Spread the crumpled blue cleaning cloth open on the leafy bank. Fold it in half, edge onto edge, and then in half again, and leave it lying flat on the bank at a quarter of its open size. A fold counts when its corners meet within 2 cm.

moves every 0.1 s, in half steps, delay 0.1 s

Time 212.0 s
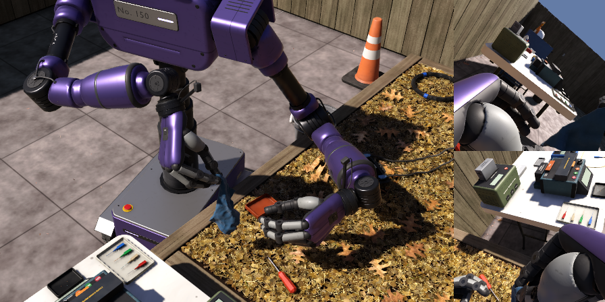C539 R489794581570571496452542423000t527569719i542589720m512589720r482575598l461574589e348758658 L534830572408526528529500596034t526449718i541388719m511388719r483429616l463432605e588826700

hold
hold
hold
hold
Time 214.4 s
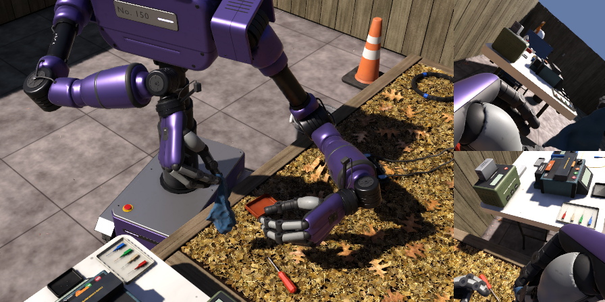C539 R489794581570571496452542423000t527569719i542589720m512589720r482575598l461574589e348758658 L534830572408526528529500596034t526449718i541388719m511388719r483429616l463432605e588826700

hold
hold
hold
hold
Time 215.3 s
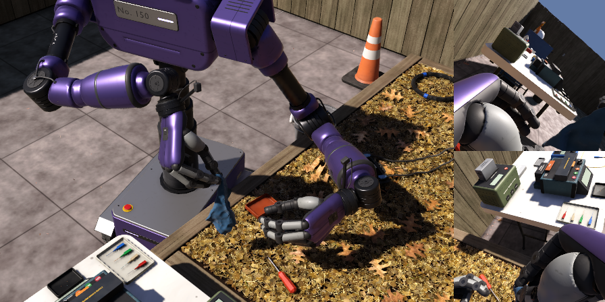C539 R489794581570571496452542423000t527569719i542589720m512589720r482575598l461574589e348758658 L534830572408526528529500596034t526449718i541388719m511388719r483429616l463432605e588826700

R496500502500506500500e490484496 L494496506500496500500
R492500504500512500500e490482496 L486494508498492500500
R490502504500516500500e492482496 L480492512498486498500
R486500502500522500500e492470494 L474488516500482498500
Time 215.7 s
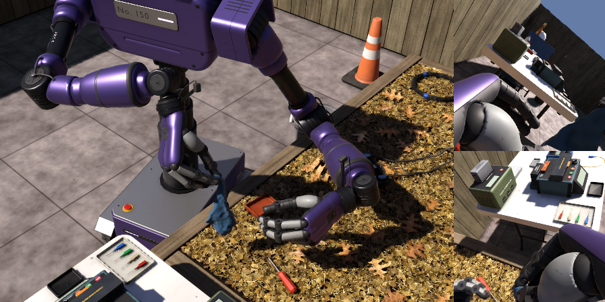C539 R488795581570571492448543426000t527569719i542589720m512589720r482575598l461574589e347755657 L532829572407527525526500597034t526449718i541388719m511388719r483429616l463432605e586827703

R482502502500528502500e496458490 L470484518500478498500
R480504502500530502500e502454488 L464484518498476498500
R480506504502532502500e510454488 L460484522498474498500
R478506502502534502500e516452490 L458484524498472500500
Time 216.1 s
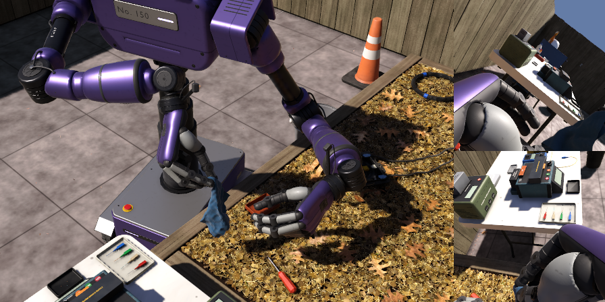C539 R484796580567570478435542437000t527569719i542589720m512589720r482575598l461574589e346747655 L526827574405530510510499599034t526448718i541388719m511388719r483429616l463432605e579829718

R478506500502536504500e522454490 L458482522498472500500e456500572
R478506500502536504500e528474494 L458484520500474500500e482486572
R480506500504534504500 L458484520500474500500e496476570
R482506500504532502500 L460484520500476500500e498476562
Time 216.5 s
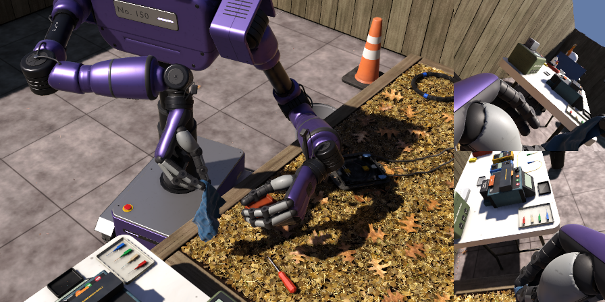C539 R478797579559570460420543457000t527569719i542589720m512589720r482575598l461574589e351738653 L517824577406533490489499599034t526448718i541388719m511388719r483429616l463432605e571828737

R484504502502530502500 L464486520500478498500e498478552
R488504500502526502500e524498498 L470490516498482500500e494486534
R492502500502518502500e518486498 L476490514498486500500e492494520
R494502500500512502500e510482498 L484492510500490502500e500498504
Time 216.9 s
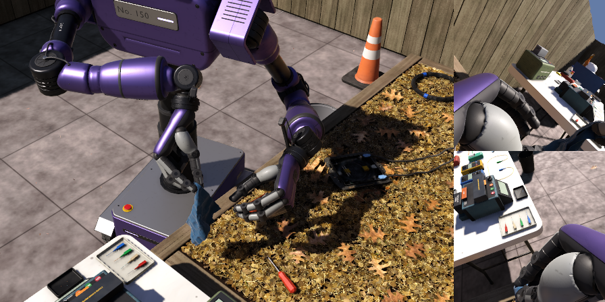C539 R473799578548571448413543478000t527569719i542589720m512589720r482575598l461574589e359737653 L508821579410535472471500596034t526448718i541388719m511388719r483429616l463432605e569821754

R496500502500508502500e504484498 L492494506500496502500e508500492
Re500492500 L498500504e510506482
R502498502 Le506510478
hold
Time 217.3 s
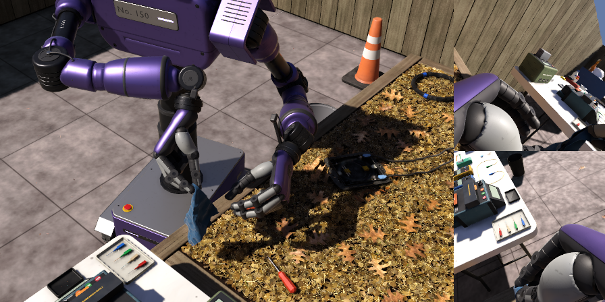C539 R472799577545571446411542482000t527569719i542589720m512589720r482575598l461574589e361734652 L507820580411535469467500594034t526448718i541388719m511388719r483429616l463432605e570819756

L500498502500500500500
hold
hold
R500498502
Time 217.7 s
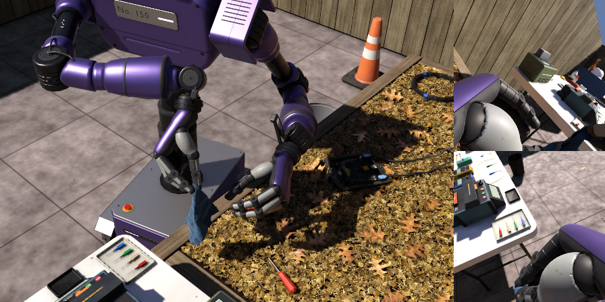C539 R472799577545571446411542482000t527569719i542589720m512589720r482575598l461574589e361734652 L507820580411535469467500594034t526448718i541388719m511388719r483429616l463432605e570819756

hold
hold
hold
hold
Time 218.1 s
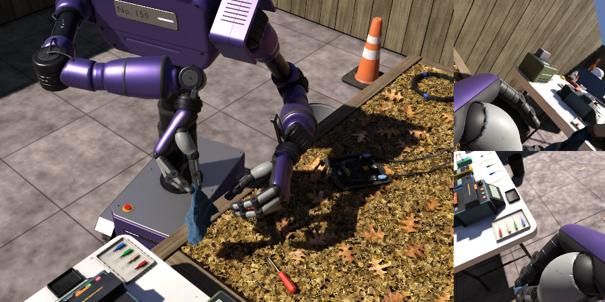C539 R472799577545571446411542482000t527569719i542589720m512589720r482575598l461574589e361734652 L507820580411535469467500594034t526448718i541388719m511388719r483429616l463432605e570819756

hold
hold
hold
hold
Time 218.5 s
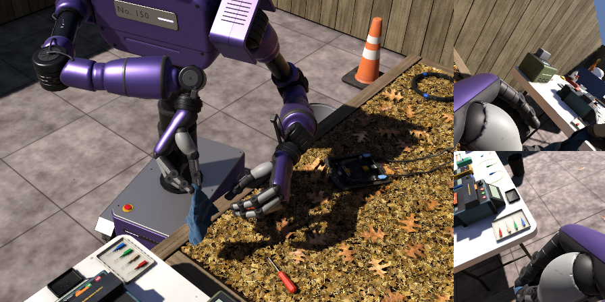C539 R472799577545571446411542482000t527569719i542589720m512589720r482575598l461574589e361734652 L507820580411535469467500594034t526448718i541388719m511388719r483429616l463432605e570819756

hold
hold
L496502504494500500500e510506484
L488504506490502500500e520498490
L476510510482502500500e532486494
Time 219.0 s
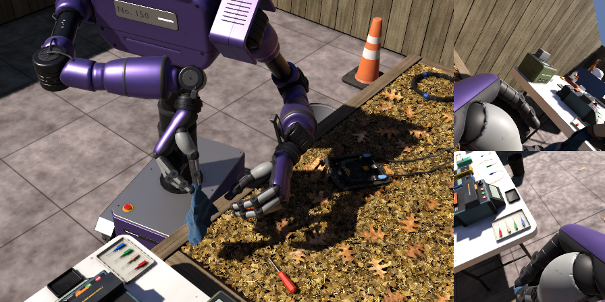C539 R472799577545571446411542482000t527569719i542589720m512589720r482575598l461574589e361734652 L506820580411534469467501594034t526448718i541388719m511388719r483429616l463432605e571819756

L468514510478502500500e546478490
L468518508482502500500e548482480
L470514502488502500500e540492468
L472514498494500500500e518510466
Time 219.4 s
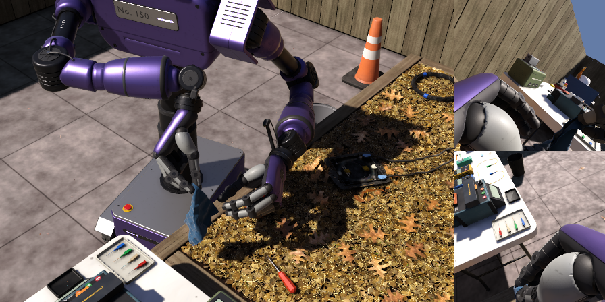C539 R472799577545571446411542482000t527569719i542589720m512589720r482575598l461574589e361734652 L499823580411530466469516594034t526448718i541388719m511388719r483429616l463432605e584811756

L474510496e504520464
L476510496e486530468
L478506494500502500500e468538472
L484506496
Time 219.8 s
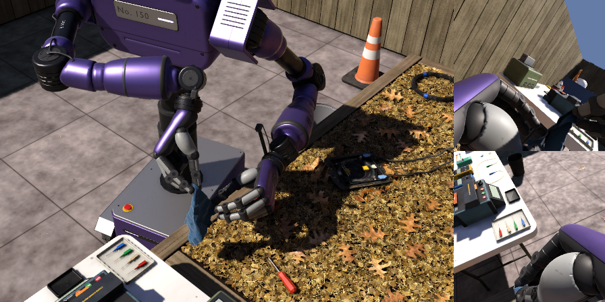C539 R472799577545571446411542482000t527569719i542589720m511589720r482575598l461574589e361734652 L493825579411529465469517593034t526448718i541388719m511388719r483429616l463432605e585813752

L490504498
hold
hold
hold
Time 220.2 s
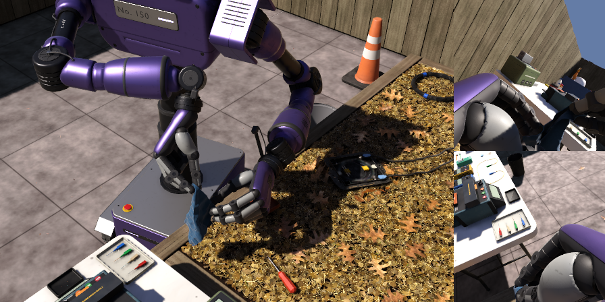C539 R472799577545571446411542482000t527569719i542589720m511589720r482575598l461574589e361734652 L490826578411529465469517594034t526448718i541388719m511388719r483429616l463432605e583814751

hold
hold
L504500504
hold
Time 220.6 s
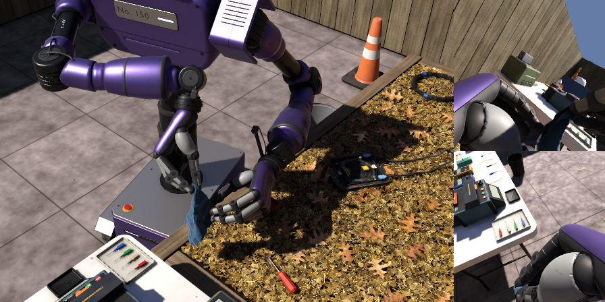C539 R472799577545571446411542482000t527569719i542589720m511589720r482575598l461574589e361734652 L491825578411529465469517594034t526448718i541388719m511388719r483429616l463432605e583814751

hold
L502500504
hold
Lt500494500i500504500m500504500
Lt500493500i500505500m500505500
Lt500494500i500505500m500505500
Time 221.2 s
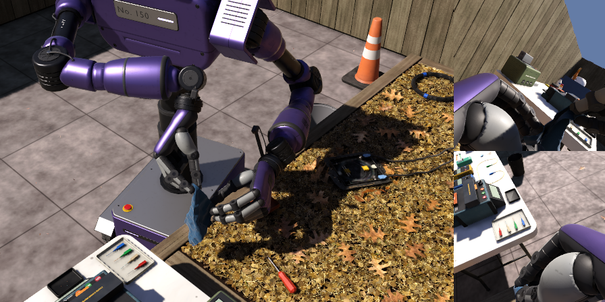C539 R472799577545571446411542482000t527569719i542589720m511589720r482575598l461574589e361734652 L491826578411529465469517594029t526445718i541390719m511390719r483429616l463432605e583814752

Lt500495500i500505500m500505500
Lt500495500i500505500m500505500
Lt500495500i500505500m500505500
Lt500495500i500505500m500505500
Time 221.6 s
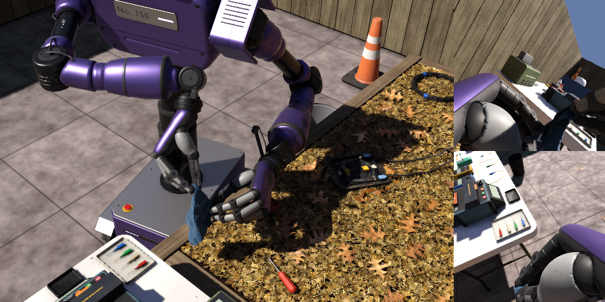C539 R472799577545571446411542482000t527569719i542589720m511589720r482575598l461574589e361734652 L491826578411529465469517594016t526438718i541397719m511397719r483429616l463432605e583814752

Lt500495500i500505500m500505500
Lt500495500i500505500m500506500
Lt500495500i500506500m500506500
Lt500495500i500506500m500506500
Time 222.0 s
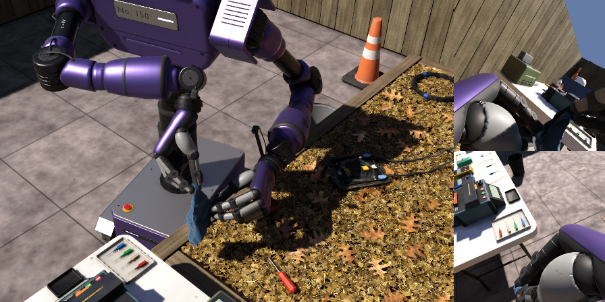C539 R472799577545571446411542482000t527569719i542589720m511589720r482575598l461574589e361734652 L491826578411529465469517594001t527432718i541404720m511404720r483429616l463432605e583814752

Lt500495500i500506500m500506500
Lt500495500i500506500m500506500
Lt500498499i500503499m500502499
Lt500489497i499506498m499506497r500500498l500500498
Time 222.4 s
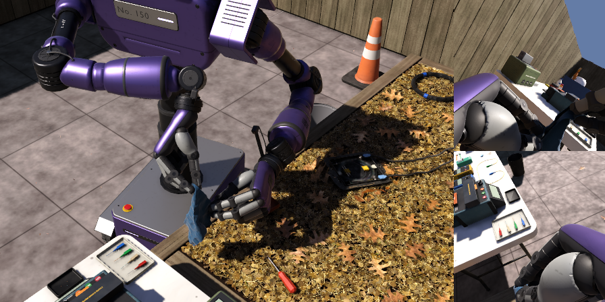C539 R472799577545571446411542482000t527569719i542589720m511589720r482575598l461574589e361734652 L491826578411529465469517594000t526430719i542409721m511409721r483429616l463432605e583814752

Lt501482494i498508497m499509496r500500495l501500495
Lt502478493i497511496m499511495r500500495l501499495
Lr500500495l502499496
Lr500499495l501499496
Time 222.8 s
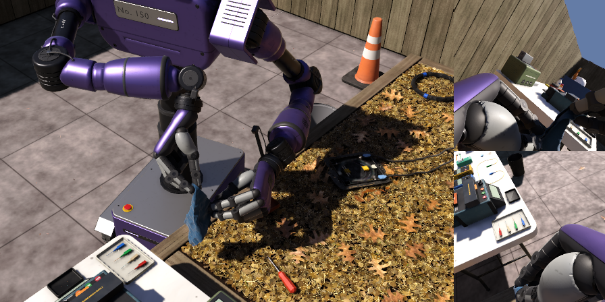C539 R472799577545571446411542482000t527569719i542589720m511589720r482575598l461574589e361734652 L491826578411529465469517594000t527429719i542409720m511409720r483429610l463431599e583814752

Lr500499495l501499496
Lr500499495l500499496
Lr499499495l500499496
Lr499499495l500499496
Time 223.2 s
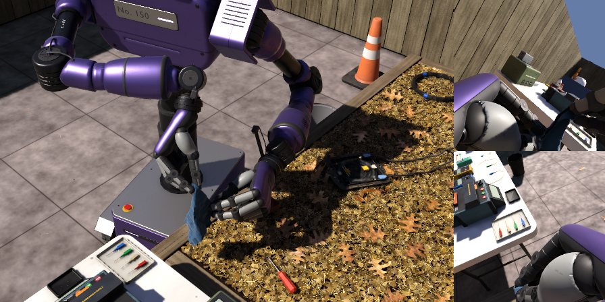C539 R472799577545571446411542482000t527569719i542589720m511589720r482575598l461574589e361734652 L491826578411529465469517594000t527429719i542409720m511409720r483429605l463430594e583814752

Lr499499495l500499496
Lr500498496l500499497
Ll500498498
Lr500497498
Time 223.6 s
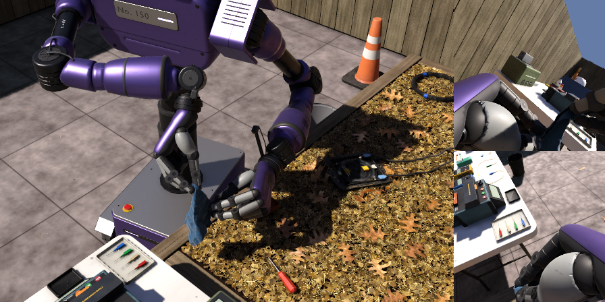C539 R472799577545571446411542482000t527569719i542589720m511589720r482575598l461574589e361734652 L491826578411529465469517594000t527429719i542409720m511409720r483427599l461427589e583814752

hold
Lr499498499
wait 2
R500498502500498502500 L504498500500502498500
R500500500500494502500 L506498498502504496500
R500502498500490504500 L508494494504506494500
R500506496502484506500 L512492490504508490500
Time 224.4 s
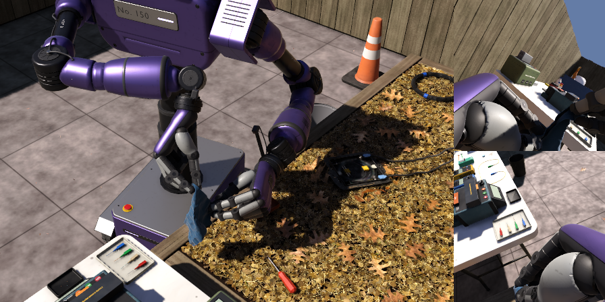C539 R472799577545572447411541480000t527569719i542589720m511589720r482575598l461574589e360733652 L491825578411531467471517594000t527429719i542409720m511409720r482425598l461427589e584814750

R500506494502478508500 L516488484506512484500
R498508492500474510500 L520486478508514480500
R498508490500470512500 L520482474508516476500
R498510490500468514500e470512502 L520482474508518474500
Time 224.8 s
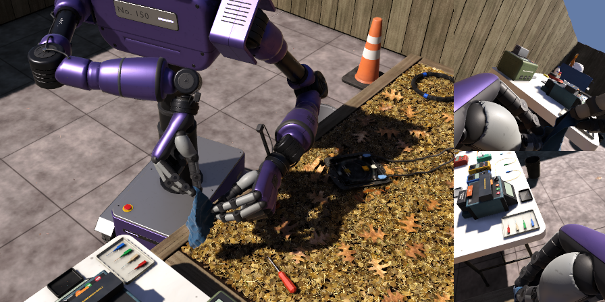C539 R472802576548576456413535465000t527569719i542589720m511589720r482575598l461574589e356730652 L494824574413543478482514597000t527429719i542409720m511409720r482425598l461427589e592815737

R500510490500468514500e466534506 L520480472506520474500
R498514490498468512500e468528504 L520482472506520472500
R498512486496468512500e466510504 L518482470504520472500
R498514488494468512500e472520504 L516486472502518472500
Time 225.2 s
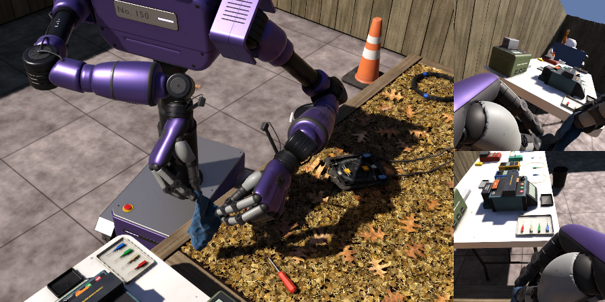C539 R472805574549581467420527446000t527569719i542589720m511589720r482575598l461574589e352732652 L498822569419558491497511599000t527429719i542409720m511409720r482425598l461427589e605810720

R500514486494470512500e470536508 L512488468500518472500
R498520486496470510500e472532506 L508492468500520472500
R498522482494470510500e470520506 L504494466500520472500
R498524480494472510500e472530508 L504494466498518472500
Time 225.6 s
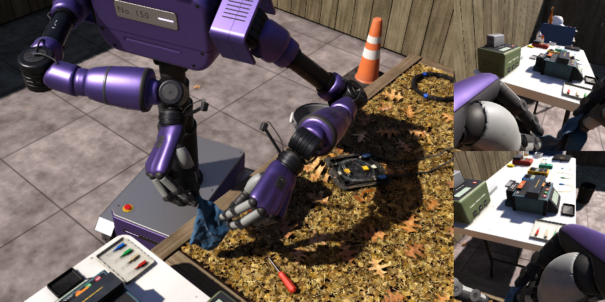C539 R471809570548585479435517426000t527569719i542589720m512589720r482575598l461574589e347735653 L502821562435576506517507598000t526429719i542409720m511409720r482425598l461427589e620795691

R498522480494472510500e476544510 L502494466496518472500
R496522480492472508500e478540508 L500498466494518472500
R496526480492474508500e478542510 L500498464492518472500
R498526480492474508500e480550512 L500498468492518474500
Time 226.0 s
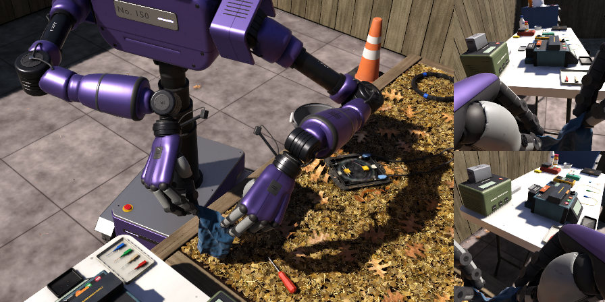C539 R471814567544588486451511414000t527569719i542589720m512589720r482575598l461574589e344740654 L503822556451586513530503595000t526429719i542409720m511409720r482425598l461427589e625785674

R498522482492476506500e482540510 L500498472492518476500
R498520484490478506500 L500500474490516478500
R498516486492482504500 L500498480490512484500
R498512492494486502500 L500498486492510488500
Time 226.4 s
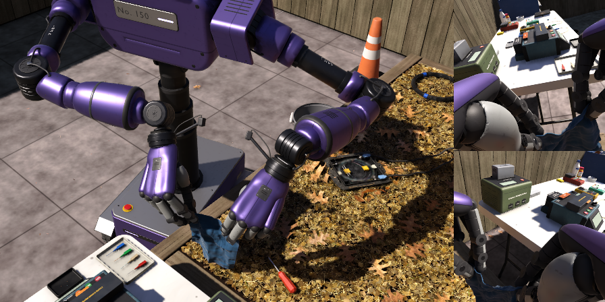C539 R470820562540591490468504405000t527569719i542589720m512589720r482575598l461574589e342744655 L504822548471595515545499589000t526429719i542409720m511410720r482425598l461427589e628769655

R500506496494492502500e490526508 L502500492492506492500
R500504498496496500500 L502500496494502496500
R502502500498498500500
Re498518504 L500498504498500502500
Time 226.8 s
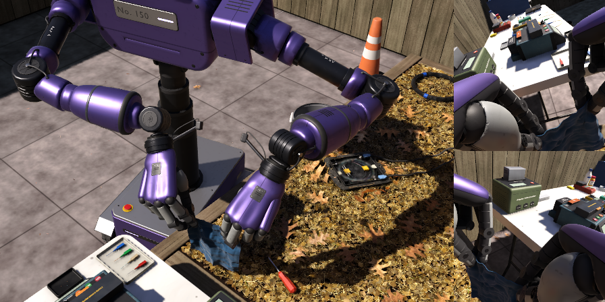C539 R470822561539592491476501403000t527569719i542588720m512589720r482575598l461574589e340746656 L504823545480597513550499587000t526429719i542409720m511410720r482425598l461427589e628762648

L500500506
hold
hold
hold
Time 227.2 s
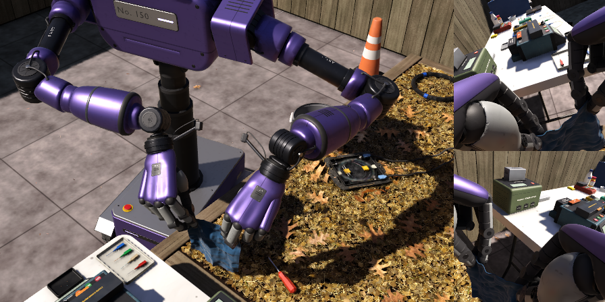C539 R470822561539591491476500403000t527569719i542588720m512589720r482575598l461574589e340748656 L504823545480597512550500587000t526429719i542409720m511410720r482425598l461427589e628763649

L498498504
L498496504
hold
hold
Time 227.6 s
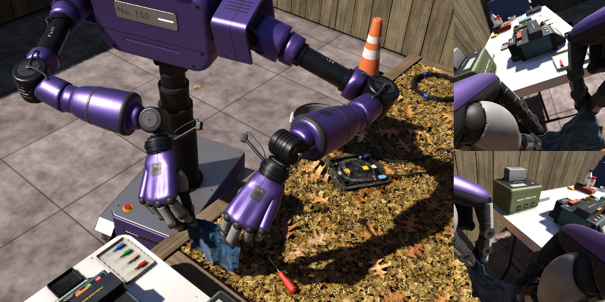C539 R470822561539591490476500403000t527569719i542588720m512589720r482575598l461574589e340748656 L504823545480597512550500587000t526429719i542409720m511410720r482425598l461427589e628763649

hold
hold
hold
hold
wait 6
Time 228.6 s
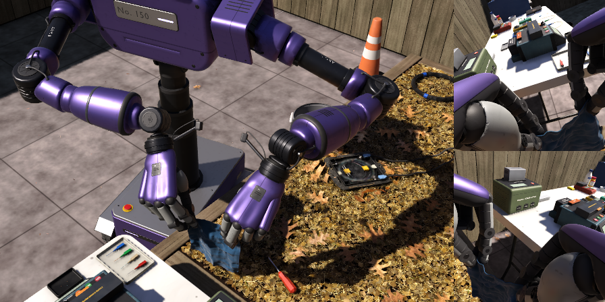C539 R470822561539591490476500403000t527569719i542588720m512589720r482575598l461574589e340748656 L504823545480597512550500587000t526429719i542409720m511410720r482425598l461427589e628763649

hold
hold
hold
hold
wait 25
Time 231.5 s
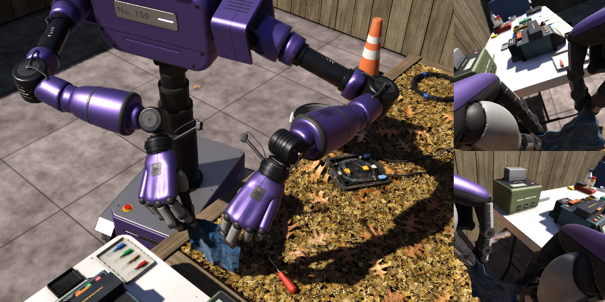C539 R470822561539591490476500403000t527569719i542588720m512589720r482575598l461574589e340748656 L504823545480597512550500587000t526429719i542409720m511410720r482425598l461427589e628763649

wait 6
R500504504498502500500 L500502506496500502500
R500510504496504500500 L500508506492498506500
R500518506492504498500 L502520508486496510500
R500526510490506498500 L504528512482496510500
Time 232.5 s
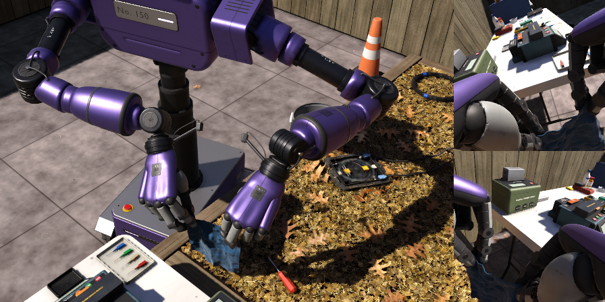C539 R470824561539591489475499403000t527569719i542588720m512589720r482575598l461574589e340749657 L504823545478597509549503587000t526429719i542409720m511410720r482425598l461427589e628766652

R502532520490508498500e500558516 L506534522482496510500
R508532528490506500500e504578524 L512532530482496510500
R516528542492504500500e506568522 L518528544486496508500
R522526552e508544514 L522524554492498504500
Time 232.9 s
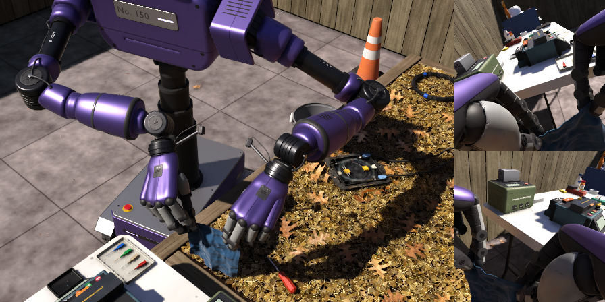C539 R470829563540590480471492405000t527569719i542588720m512589720r482575598l461574589e340759660 L505830547471595495545519587000t526429719i542409720m511410720r482425598l461427589e627781671

R526524558496500502500e510544514 L522524558496500502500
R526524558498500504500e516566524 L522526560498502502500
R528528558500500504500e518560522 L524530560
R528530558500500504500e518532512 L522530558500502502500
